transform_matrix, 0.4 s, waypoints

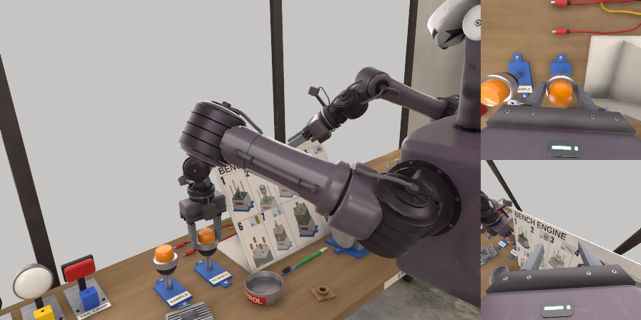R 567 -53 289, 68 45 -58, 55 -83 0, 69. L 571 257 99, 1 0 -100, -10 -100 0, 58. Base. Camera -197 699 618, 76 -56 -33, -61 -79 -6
right matrix: 0.481 0.552 0.681 0.567 0.318 -0.834 0.451 -0.053 0.817 -0.001 -0.576 0.289; gripper: 0.069
left matrix: 0.995 -0.099 0.006 0.571 -0.099 -0.995 0.001 0.257 0.006 -0.001 -1.000 0.099; gripper: 0.058
base: 0.000 0.000 0.000

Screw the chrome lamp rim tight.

right matrix: 0.481 0.552 0.681 0.567 0.317 -0.834 0.451 -0.054 0.817 -0.001 -0.576 0.289
left matrix: 0.940 -0.342 0.002 0.569 -0.342 -0.940 -0.002 0.257 0.003 0.001 -1.000 0.100; gripper: 0.073
